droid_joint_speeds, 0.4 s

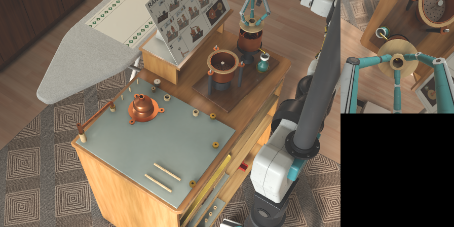R joints 86 84 -83 89 89 -93 0, 456 -661 252, 0 0 -100, 100 7 0, 30, tips 0 -21 199, 19 11 199, -18 11 199. Torso joints 440. Base. Camera -146 678 1615, 37 -45 -81, -81 -58 -4

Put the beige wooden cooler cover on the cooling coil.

[-0.04, 0.04, -0.01, 0.05, 0.00, 0.08, 0.01, 0.91, 0.000, 0.000, 0.000, 0.000, 0.000, 0.000, 0.000, 0.000, 0.000, 0.000, 0.000, 0.000, 0.000]
